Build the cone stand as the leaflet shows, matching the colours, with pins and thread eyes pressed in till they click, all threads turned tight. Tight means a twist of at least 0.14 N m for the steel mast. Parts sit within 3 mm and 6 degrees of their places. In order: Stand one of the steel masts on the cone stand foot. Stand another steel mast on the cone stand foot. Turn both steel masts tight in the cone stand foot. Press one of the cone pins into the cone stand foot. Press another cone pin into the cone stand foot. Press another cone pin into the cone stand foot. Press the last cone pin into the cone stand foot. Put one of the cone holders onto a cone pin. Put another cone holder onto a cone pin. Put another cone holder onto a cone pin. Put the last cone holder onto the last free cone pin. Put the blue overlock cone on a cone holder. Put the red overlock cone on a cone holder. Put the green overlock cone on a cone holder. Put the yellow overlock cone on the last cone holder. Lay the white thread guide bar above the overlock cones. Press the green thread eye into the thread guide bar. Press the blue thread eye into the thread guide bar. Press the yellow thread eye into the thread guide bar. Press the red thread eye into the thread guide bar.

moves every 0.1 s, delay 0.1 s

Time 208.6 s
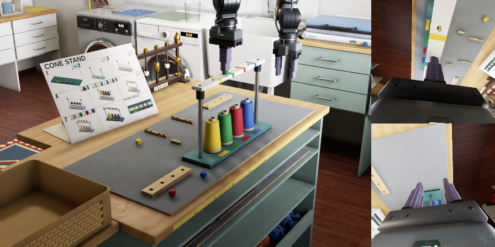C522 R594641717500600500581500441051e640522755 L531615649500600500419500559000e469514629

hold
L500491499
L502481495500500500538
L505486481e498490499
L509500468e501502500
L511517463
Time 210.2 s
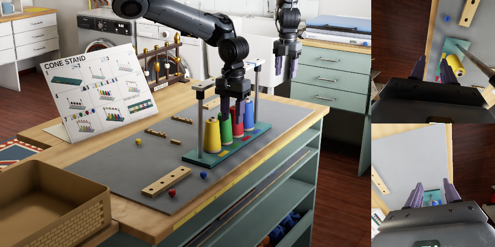C522 R594641717500600500581500441051e640522755 L531648606500600499419501559038e463549579

L471534479e507499432
L472533479e512499444
L472532481e512499459
L477527485e509500473
L484519490e508501482
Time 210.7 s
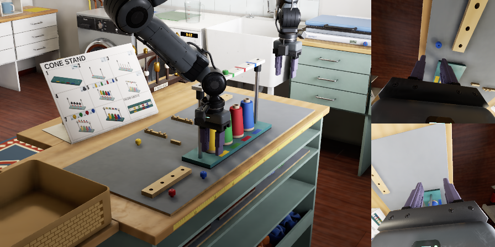C522 R594641717500600500581500441051e640522755 L515667594500600500419500559038e468550552

L492510495e505501490
L497503499
hold
hold
hold
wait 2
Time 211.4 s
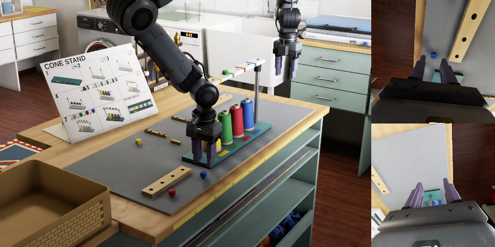C522 R594641717500600500581500441051e640522755 L513670592500600500419500559038e469550549

L501500501
hold
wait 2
L499510500
L499519500
L499522500
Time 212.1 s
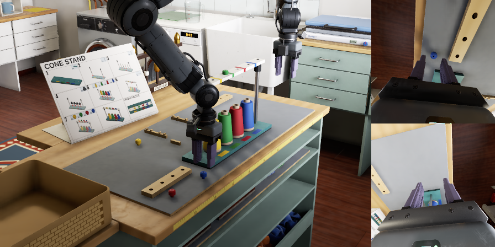C522 R594641717500600500581500441051e640522755 L513674593500600500419500559038e470552551

L499520500
L499512500
hold
L499500499
L499500499500500501462
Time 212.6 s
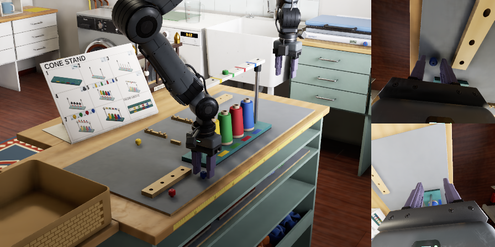C522 R594641717500600500581500441051e640522755 L512680593500600500419500559038e472555553

hold
hold
hold
hold
hold
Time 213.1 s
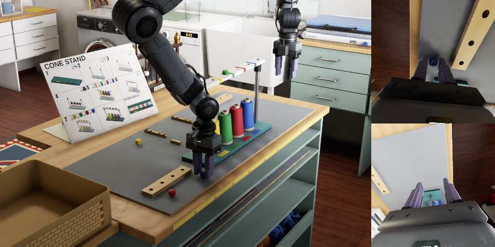C522 R594641717500600500581500441051e640522755 L512680592500600500419499559018e472555553

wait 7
L499500500
hold
hold
hold
L505489499
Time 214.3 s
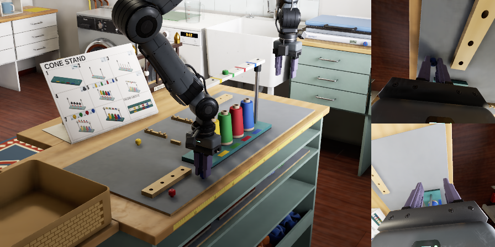C522 R594641717500600500581500441051e640522755 L512680592500600500419499559018e472555553

L511476500e495490494
L515465502
L519458505
L521456509
L522457514e496499507
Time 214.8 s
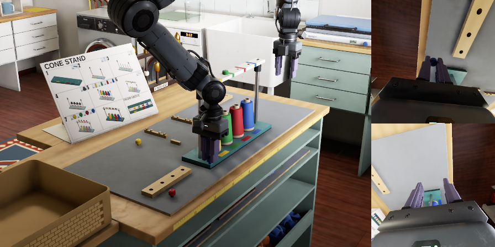C522 R594641717500600500581500441051e640522755 L520663594500600500419499559018e470550548

L523458518e496506519
L523460521499500499500e499515531
L523462523e501522546
L522464524500500500500e500521567
L519467526e494506591
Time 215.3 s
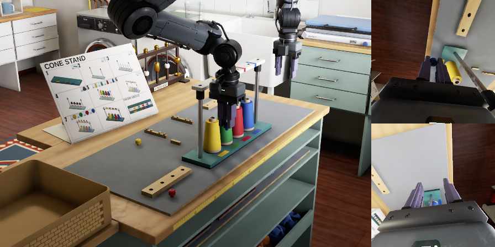C522 R594641717500600500581500441051e640522755 L532640604501600501419500559018e469557568

L516471527e493483608
L514473529e500467608
L515473533e510459598
L515474538e516453583
L514476542e519448567
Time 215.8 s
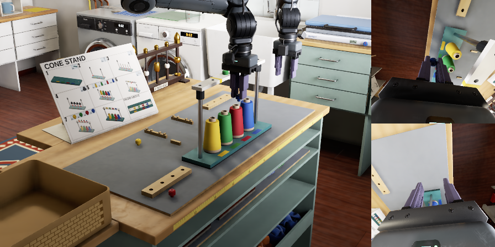C522 R594641717500600500581500441051e640523755 L541624621500600501419499559018e471540621

L513480545e519446553
L512483547e521446543
L510486548e520455531
L509487549e516470520
L508488549
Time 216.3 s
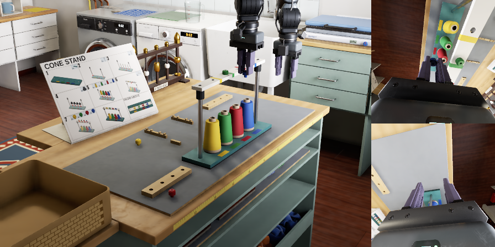C522 R594641717500600500581500441051e640522755 L548614649500600500419500559018e482514643

L508489549500500500500
L507490549
L507493549
L507500542
L505509527
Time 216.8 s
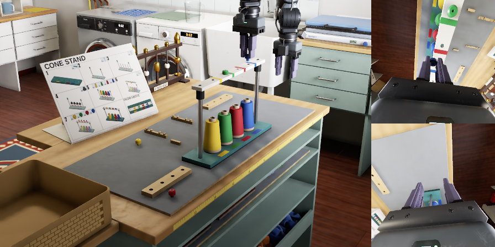C522 R594641717500600500581500441051e640523755 L552609673500600500419500559018e491512650

L502513513
L500508505
hold
hold
L500503500
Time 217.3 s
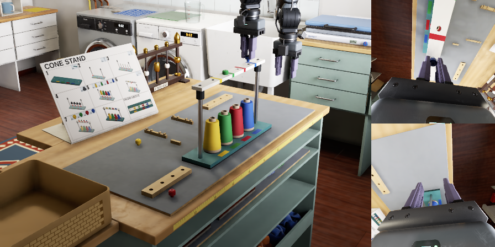C522 R594641717500600500581500441051e640522755 L553613679500600500419500559018e493514651

L500505500
L501507500
L501508500
L500507500
L500506500500500500510
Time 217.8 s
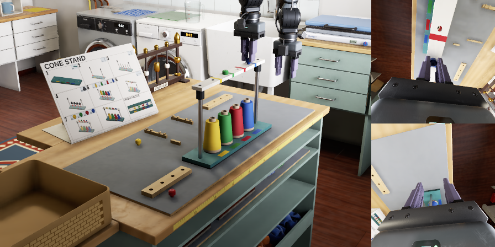C522 R594641717500600500581500441051e640522755 L553616679500600500419500559018e494516651

hold
L500501500
hold
L500499500
L500493500
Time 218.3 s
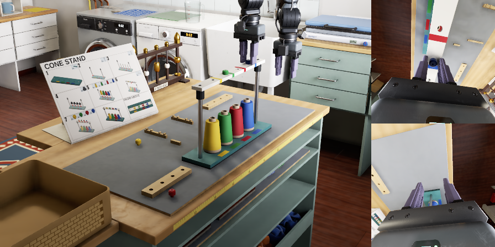C522 R594641717500600500581500441051e640523755 L553618679500600500419500559028e494517651

L500487500e498489500
L500490500
hold
hold
L500500500500500500472
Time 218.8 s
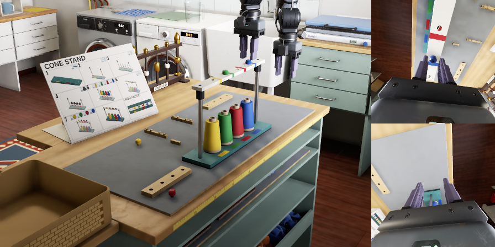C522 R594641717500600500581500441051e640522755 L553614679500600500419500559028e493514651

hold
hold
hold
hold
hold
hold
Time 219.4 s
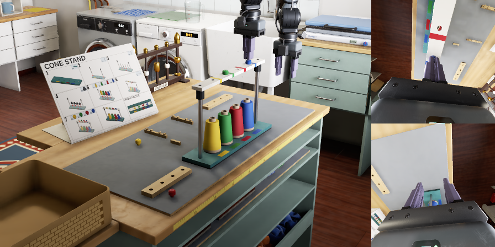C522 R594641717500600500581500441051e640522755 L553614679500600500419500559000e493514651

hold
L500501500
L500504500
L500508500
L500511500
L500515500
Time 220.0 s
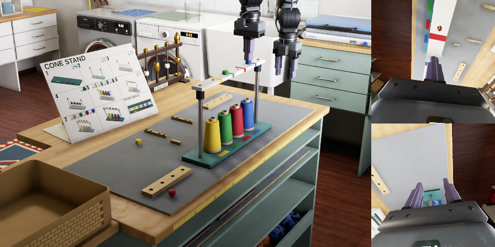C522 R594641717500600500581500441051e640522755 L554615679500600500419500559000e494515651

L500515500
L500514500500500500500
L500509500
L500504500
L500503500
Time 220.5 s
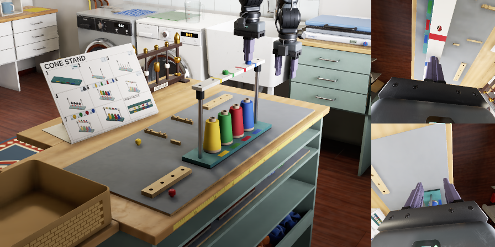C522 R594642717500600500581500441051e640523755 L553615679500600500419500559000e494515651

hold
hold
hold
L493494501500500500538
L484489501
L469498502
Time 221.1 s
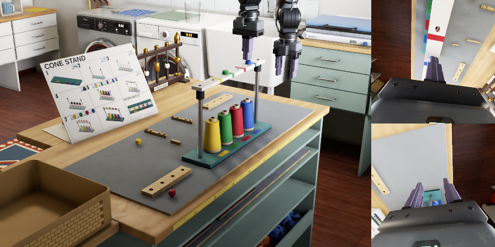C522 R594641717500600500581500441051e640522755 L550613679500600500419500559000e491513650

L458513502
L453523502e476504481
L454527501e478505481
L455528498e480508481
L455529493e480510479
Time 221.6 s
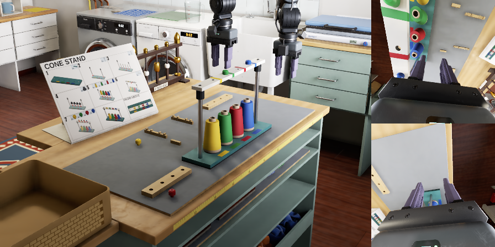C522 R594641717500600500581500441051e640522755 L523626679500600500419500559038e479515640

L456529490e481511478
L457529487e483510479
L458528485e482516474
L459528483e482523469
L459528482e483525465
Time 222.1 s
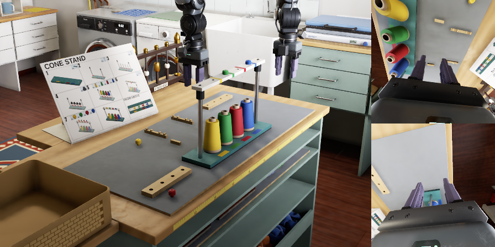C522 R594641717500600500581500441051e640522755 L500642671500600500419500559038e469524626

L459528482e487521469
L459529482e491519473
L458529482e493519474
L459528483e496518477
L459528483e499520479
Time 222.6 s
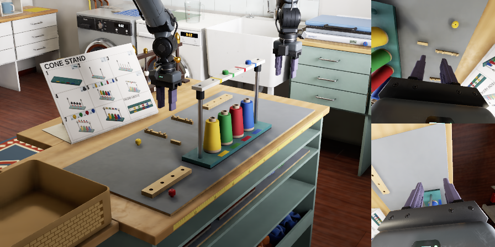C522 R594641717500600500581500441051e640522755 L477658662500600500419500559038e464535611

L459528483
L461527482
L467521486
L477516491
L488509496
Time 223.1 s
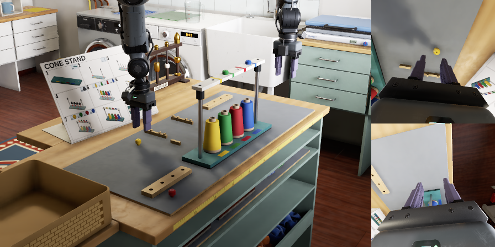C522 R594641717500600500581500441051e640522755 L460669655500600500419500559038e465543606

L497503498
hold
hold
L499509501
L499519500
L500523500
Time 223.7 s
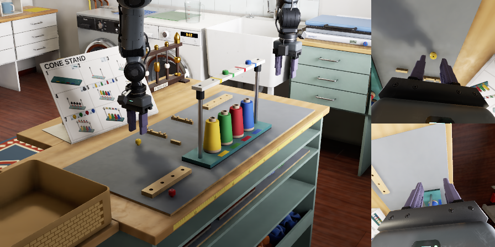C522 R594641717500600500581500441051e640522755 L458673654500600500419500559038e468547608

L500521500
L500512501
hold
L499500500
L499500500501500500462
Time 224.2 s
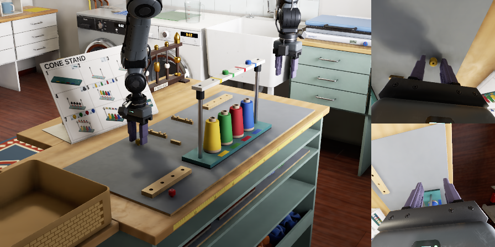C522 R594641717500600500581500441051e640522755 L459680654500600500419500559038e472551610

L500500500
L500499500500500500500
hold
L500500500
hold
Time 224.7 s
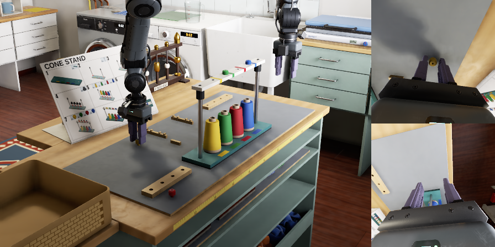C522 R594641717500600500581500441051e640522755 L458679654500600500419500559018e471551609

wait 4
L501501499
hold
hold
L502489499
L504474498
L507461497
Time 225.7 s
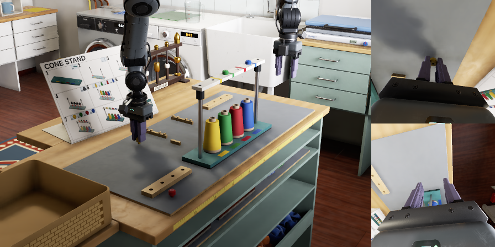C522 R594641717500600500581500441051e640522755 L460672654500600500419499559017e467547606

L515456495
L524456493
L529458491
L533461490e488477485
L536463489e491480489
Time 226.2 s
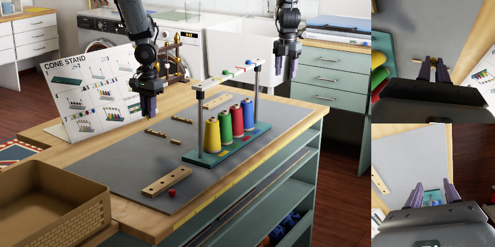C522 R594641717500600500581500441051e640522755 L472651650500600501419499559017e457533595

L537464488e493482491
L537464488
L537464488
L536465488
L536465489
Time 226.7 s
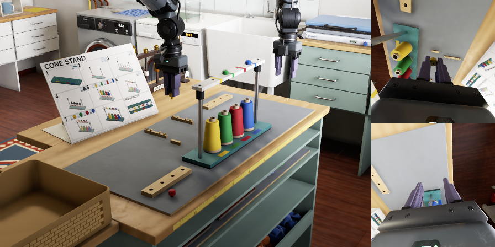C522 R594641717500600500581500441051e640522755 L493630643500600501419499559017e454524591

L536464489
L537464489e500485515
L537465489e502478525
L538470488e506475534
L538479487e509478538
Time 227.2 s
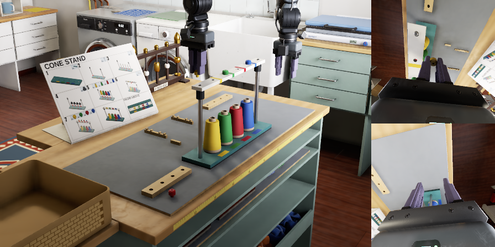C522 R594641717500600500581500441051e640523755 L513611637499600501419499559017e455514602

L527498491e510489531
L513515496e507505517
L505514499
hold
hold
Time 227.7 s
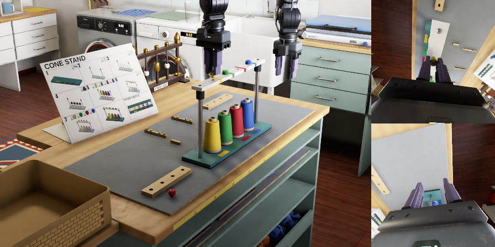C522 R594641717500600500581500441051e640523755 L521613634500600500419500559017e458514611

hold
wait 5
L499504501
L499508501
L500509500
L500508500500500500510
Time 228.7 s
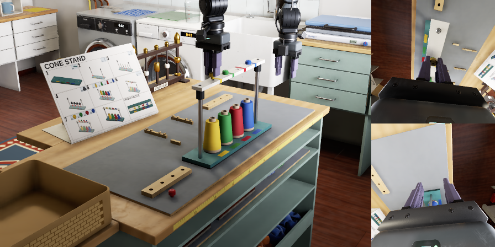C522 R594641717500600500581500441051e640523755 L521616634500600500419500559017e458516610

hold
hold
L500501500
hold
hold
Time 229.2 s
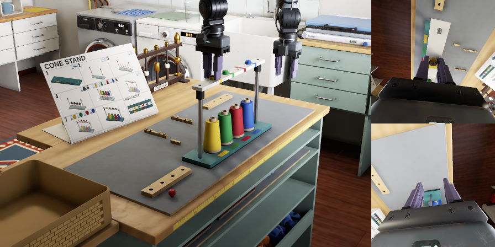C522 R594641717500600500581500441051e640523755 L521617634500600500419500559027e458517610

L500499500
L500493500
L500487500
L500490500
L500497500
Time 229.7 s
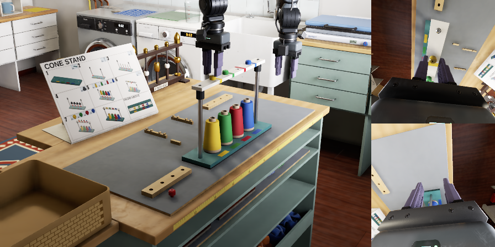C522 R594641717500600500581500441051e640523755 L521614634500600500419500559027e458514610

hold
L500500500500500500472
L500500500
hold
hold
hold
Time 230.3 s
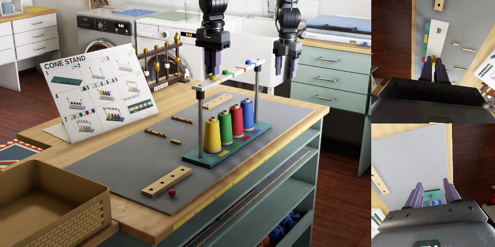C522 R594641717500600500581500441051e640523755 L521614634500600500419500559000e458514610

hold
L500501500
L500504500
L500508500
L500511500
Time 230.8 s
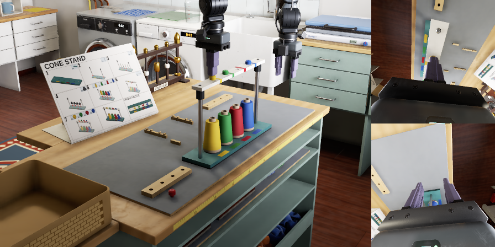C522 R594641717500600500581500441051e640522755 L520615634500600500419500559000e458515610

L500514500
L500514500
hold
L500508500
L500503500
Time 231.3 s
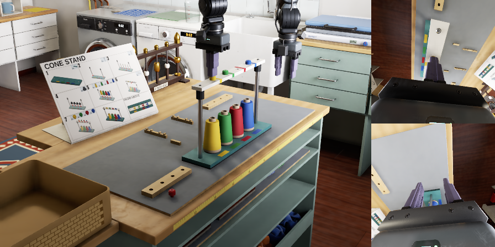C522 R594642717500600500581500441051e640523755 L520615634500600500419500559000e458515610

L500502500
hold
hold
hold
L502493493500500500538e501493501
L505488484
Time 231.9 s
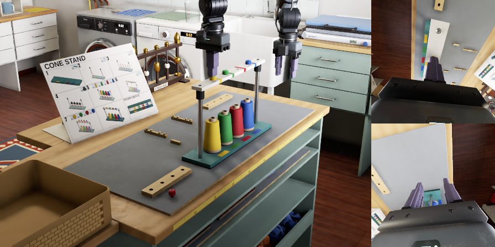C522 R594641717500600500581500441051e640523755 L521615634500600500419500559000e458514610

L510497471
L513512460
L512523455
L507527455
L500529458e495537442
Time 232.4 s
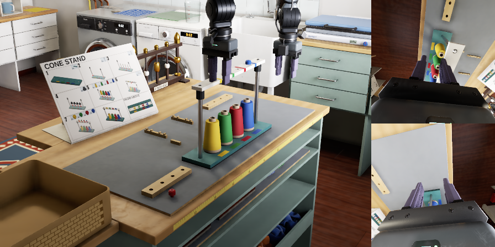C522 R594641717500600500581500441051e640523755 L526621612500600500419500559038e457525602

L493530461e497536410
L485531462e502518397
L477532465e510500398
L471531468e521493403
L469531469e530492414
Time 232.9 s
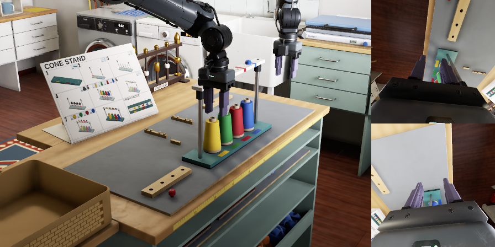C522 R594641717500600500581500441051e640522755 L518636594500600499419500559038e461533551

L468531470501500500500e531492434
L468530471e525492455
L469530471
L469531471e513497482
L470532472
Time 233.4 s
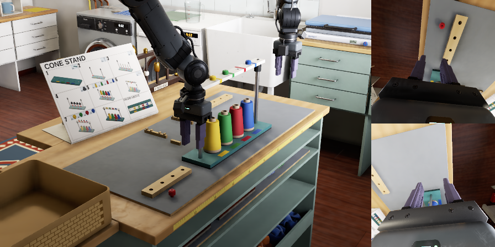C522 R594641717500600500581500441051e640522755 L499655575500600500419500559038e472530528

L473533473
L480530481
L488525489
L495515495
hold
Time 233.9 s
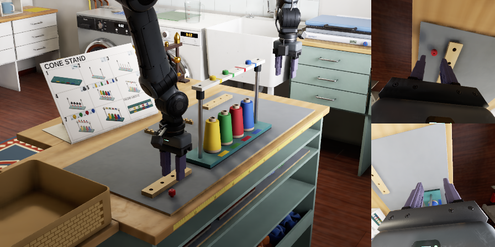C522 R594641717500600500581500441051e640522755 L490670566500600500419500559038e473534529

hold
hold
L500510501
L500521500
L500524501
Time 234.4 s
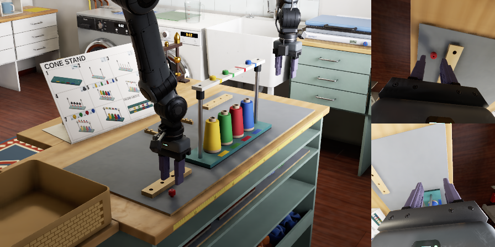C522 R594641717500600500581500441051e640522755 L490674566500600500419500559038e473538531

L499520501
L499512500
L500504500
hold
L500499500500500500462
